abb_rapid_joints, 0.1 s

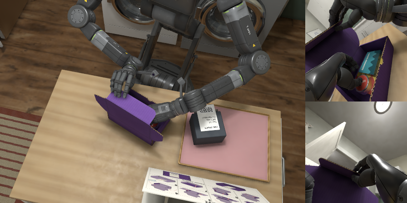R joints 52 12 -93 85 -79 -77 117, 522 84 1026, 96 28 -4, 4 0 100, 1, tips 15 40 124, 20 56 125, 1 55 126, -13 55 123, -28 55 110. L joints 31 48 -40 96 85 -40 -37, 498 175 873, 21 -28 -93, -56 75 -36, 28, tips 15 -26 124, 21 -69 125, 4 -69 126, -12 -70 122, -27 -72 109. Torso joints 332. Base. Camera 985 388 1988, -45 -18 -87, -46 89 5
T_ROB_R: MoveAbsJ [52.2,11.7,-93.5,85.4,-78.8,-76.6,117.4], vmax, fine, tool0;
T_ROB_R: g_MoveTo 1.0;
T_ROB_R: Set_thumb [15.1,39.9,123.6];
T_ROB_R: Set_index [20.0,56.3,125.3];
T_ROB_R: Set_middle [0.5,55.3,126.4];
T_ROB_R: Set_ring [-13.0,54.9,122.8];
T_ROB_R: Set_little [-28.4,54.8,110.2];
T_ROB_L: MoveAbsJ [31.1,47.9,-40.4,95.8,85.2,-40.1,-37.3], vmax, fine, tool0;
T_ROB_L: g_MoveTo 28.3;
T_ROB_L: Set_thumb [15.1,-25.7,124.3];
T_ROB_L: Set_index [21.0,-69.1,125.1];
T_ROB_L: Set_middle [4.2,-68.9,125.7];
T_ROB_L: Set_ring [-12.5,-69.9,122.0];
T_ROB_L: Set_little [-27.5,-71.7,109.5];
Set_torso [331.7];
Set_base [0.0,0.0,0.0];

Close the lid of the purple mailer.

T_ROB_R: MoveAbsJ [51.3,11.6,-93.1,85.6,-77.3,-76.3,117.1], vmax, fine, tool0;
T_ROB_R: g_MoveTo 5.9;
T_ROB_R: Set_thumb [15.1,35.9,123.6];
T_ROB_R: Set_index [20.1,60.4,125.3];
T_ROB_R: Set_middle [0.5,58.8,125.3];
T_ROB_R: Set_ring [-12.4,57.9,122.3];
T_ROB_R: Set_little [-28.4,58.4,110.2];
T_ROB_L: MoveAbsJ [30.1,47.6,-40.6,94.9,85.6,-39.7,-38.8], vmax, fine, tool0;
T_ROB_L: g_MoveTo 51.3;
T_ROB_L: Set_thumb [16.1,-2.7,124.4];
T_ROB_L: Set_index [21.0,-69.2,125.0];
T_ROB_L: Set_ring [-12.5,-70.2,122.1];
T_ROB_L: Set_little [-27.4,-71.5,109.5];
